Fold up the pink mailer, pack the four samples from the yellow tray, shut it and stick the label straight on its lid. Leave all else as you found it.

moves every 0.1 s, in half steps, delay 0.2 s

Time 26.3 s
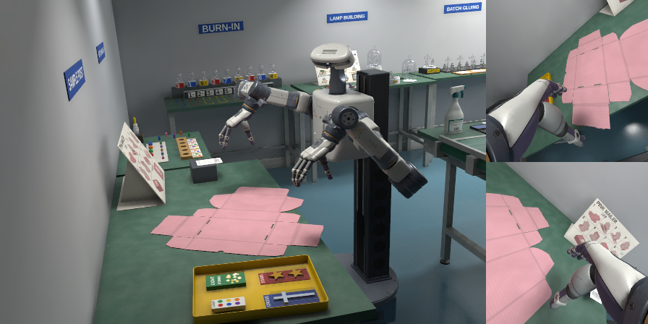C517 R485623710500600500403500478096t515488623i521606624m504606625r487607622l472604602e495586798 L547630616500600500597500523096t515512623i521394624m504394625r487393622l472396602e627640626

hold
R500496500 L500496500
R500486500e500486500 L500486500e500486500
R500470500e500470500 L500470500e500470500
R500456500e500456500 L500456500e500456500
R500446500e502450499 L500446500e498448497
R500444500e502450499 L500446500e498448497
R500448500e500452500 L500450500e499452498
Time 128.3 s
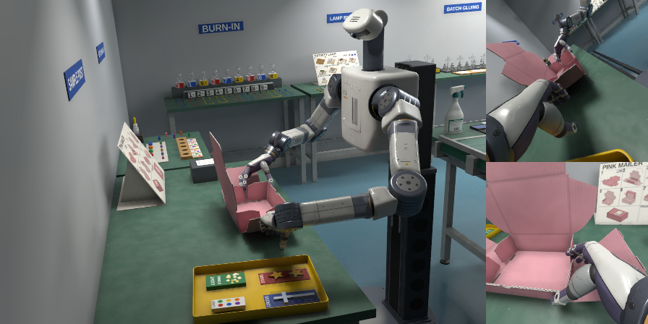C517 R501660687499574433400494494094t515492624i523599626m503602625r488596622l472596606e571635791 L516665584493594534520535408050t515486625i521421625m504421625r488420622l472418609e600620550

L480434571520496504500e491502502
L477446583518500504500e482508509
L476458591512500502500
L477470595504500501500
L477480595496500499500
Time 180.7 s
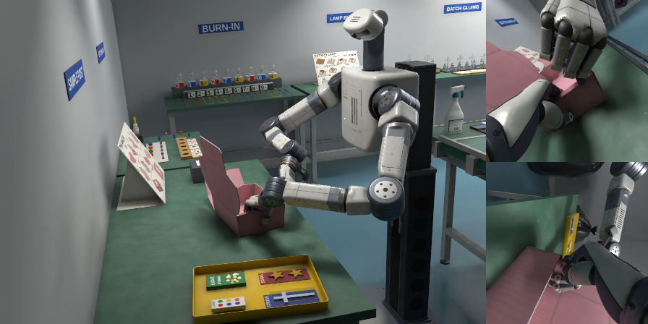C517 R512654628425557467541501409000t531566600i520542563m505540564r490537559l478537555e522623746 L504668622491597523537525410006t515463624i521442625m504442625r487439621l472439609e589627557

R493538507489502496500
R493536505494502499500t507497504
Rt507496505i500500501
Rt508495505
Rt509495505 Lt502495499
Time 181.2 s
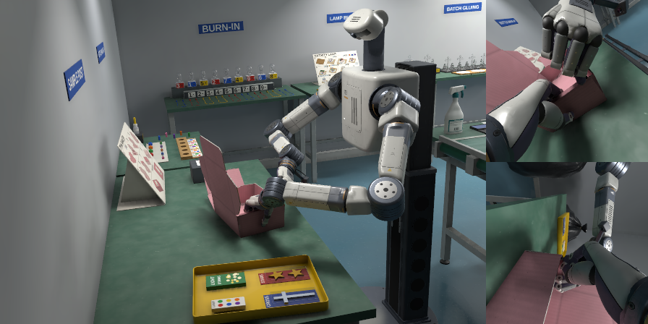C517 R512655629428557460540486409000t530567600i520543563m505540564r490537559l478537555e527628751 L504668622491597523537525410006t514463624i521442625m504442625r487439621l472439609e589627557

Rt510494505
Rt510493506
Rt511493506
R496516501t512492506i500500501 Lt501497499i500502499m500502499
R498480500507500504500e481476492 Lt499500500i500499500m500501500
R496450511511500506500t512492505e465450499 Lt500502500i500498500m500498500r500498500l500498500
R491432535516500511500t509493503 Lt500504500i500496500m500496500r500495500l500497500
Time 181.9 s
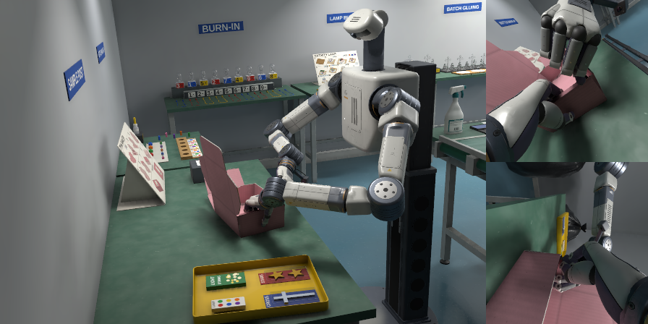C517 R512654629429557460540486409000t533567601i520544563m505540564r490537559l478537555e527627751 L504668622491597523537525410007t515464624i521442625m504442625r487439621l472439609e589627557

R487430556520500512500t498501499i500499500 Lt500511500i500489500m500490500r500489500l500494500
R485434566524500513500t493504497 Lt500513500i500486499m500488499l500490500
R487450553521500508500t492505497 Lt500509500i500488499m500488499r500496501l500490500
R492472529511500504500 Li500496500m501492499r500499501l500494500
Li500502501
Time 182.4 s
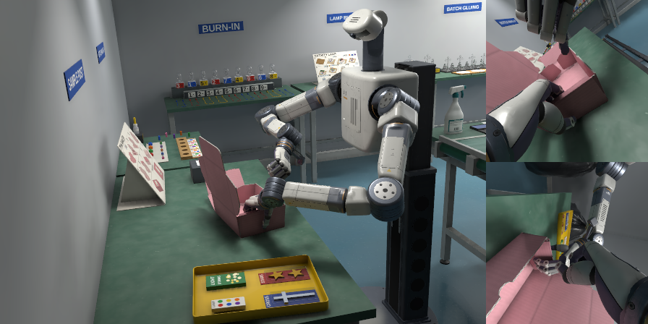C517 R509639640424557469540504409000t538563603i520543564m505540564r490537559l478537555e519611756 L503668622491597523537525411032t514476624i521428625m504429625r487428621l472430609e589627557

Rt499501499 Lm500502500
Lt501500500i500503500m500504501
Lr500501500
Li500503499
Lm500502500
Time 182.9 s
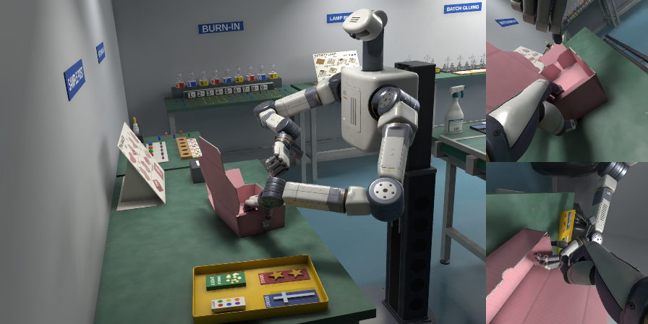C517 R508637642424557470540507409000t535565602i520543564m505540564r490537559l478537555e517606758 L503668622491597523537525411036t515478624i521427626m504427625r487428622l472426609e589627557

hold
hold
R495502507494508489500
R489504514488518477500
R485506522484524470500 Lm499500500
R485506522484526468500
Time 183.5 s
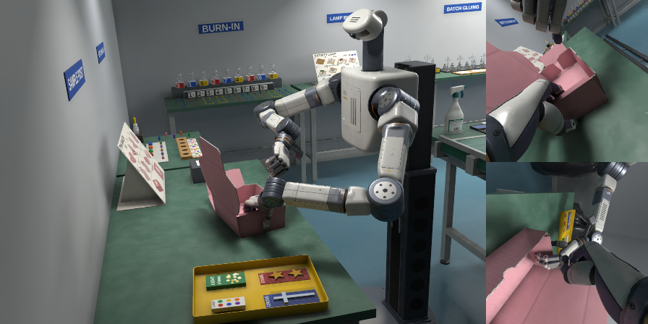C517 R508637642424558471539505408000t535565602i520543564m505540564r490537559l478537555e517607758 L503668621491597523537525411034t515478624i521429625m504429625r487428622l472426609e589627557

R485506524484524468500 Li500501500
R484506521484524468500
R484506521484524470500 Li500501501
R484506521484526470500 Lm501500500
R485506522484524470500
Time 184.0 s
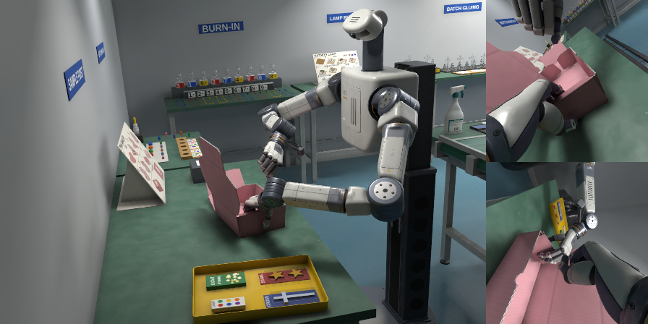C517 R505639648436573476519485403000t535565602i520543564m505540564r490537559l478537555e522612764 L503668621491597523537525411034t515478624i521429625m503428625r487428622l472426609e589627557

R485506524484524470500
R485506524484524468500
R483506523484524468500e516506522 Li500502499
R484506521484524470500
R484506521484524470500
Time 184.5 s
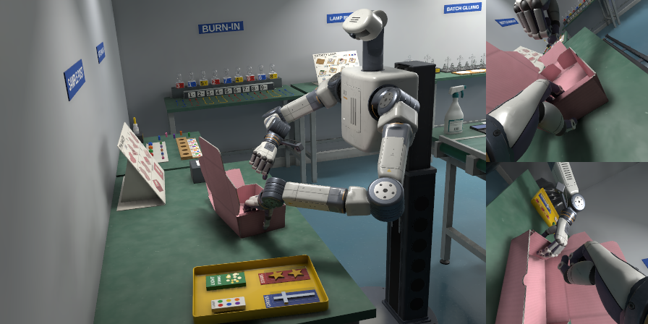C517 R502641653452585477492470405000t535565602i520543564m505540564r490537559l478537555e527616770 L503668621491597523537525411034t515478624i521429626m504428625r487428622l472426609e589627557

R485508524486524469500
R483506525484526468500
R483508523484526468500
R485508524484524470500 Li499501500
R485508524484524470500
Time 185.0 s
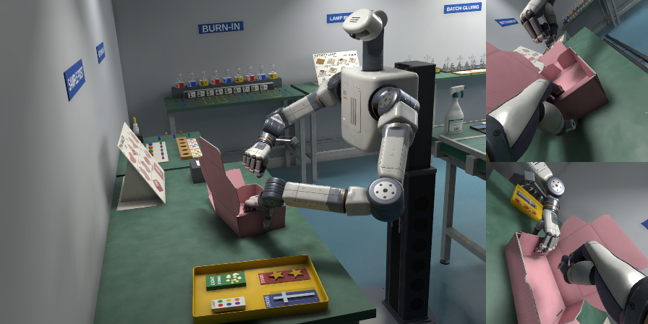C517 R499643659471592473465463414000t535565602i520543564m505540564r490537559l478537555e531618774 L503668621491597523537525411034t515478624i521429625m504428625r487428622l472426609e589627557

R485508524484524470500
R483508525486524469500
R483510525486524469500 Li500501499
R483508525484524468500 Li501501499
R485510524484524470500
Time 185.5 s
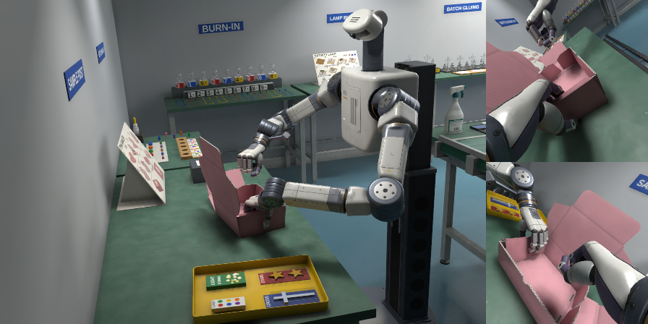C517 R496645664488593465439465429000t535565602i520543564m505540564r490537559l478537555e536620779 L503668622491597523537525411034t515478624i520429626m504428625r487428622l472426609e589627557

R485508525484524470500
R485510524484524470500
R485510524484524468500 Li500501500
R485510525484524468500
R487510526486526469500 Li500500501
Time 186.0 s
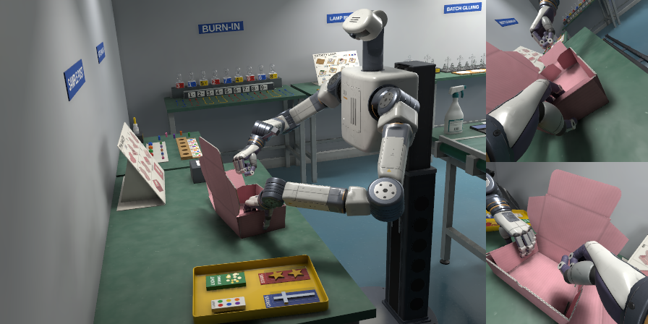C517 R492647670504588453419475447000t535565602i520543564m505540564r490537559l478537555e541622782 L503668621491597523537525411034t515478624i521429625m504428625r487428622l472426609e589627557

R487510526486526471500
R487510524484524470500e514498513
R485510524483522472500 Li500501500
R491506516490516480500
hold
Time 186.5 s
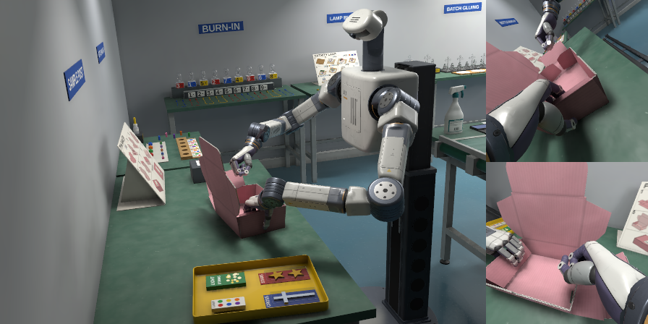C517 R490649675514579440406493468000t535565602i520543564m505540564r490537559l478537555e545623785 L503668621491597523537525411035t515478624i521428626m504428625r487428622l472426609e589627557

hold
hold
Rt500499502i500498504m500500501 Li500502499
Rt498482516i501502525m500501514r500500505l500500501 Lm499501500
Rt494447524i503534550m500520540r499506531l501498515
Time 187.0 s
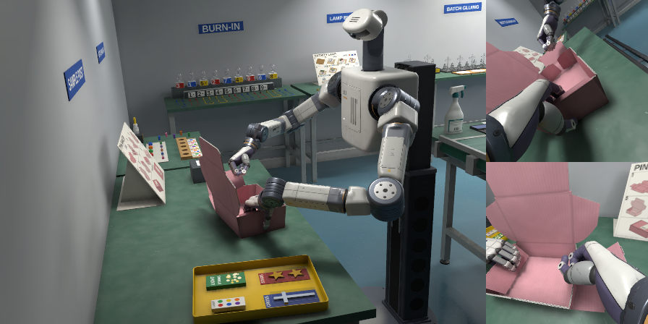C517 R488649677517574435403500475000t535565602i520543564m505540564r490537559l478537555e546623787 L503668621491597523537525411035t515478624i521428626m504428625r487428622l472426609e589627557

Rt486419511i503573543m499560548r497541554l497517544
Rt485423491i501577517m499580529r495582542l493561545
Rt489449483i498549495m499564505r497578515l490584514
Rt497476485i498524490r501552490l491568484
Rm500515494r502521491l498532479
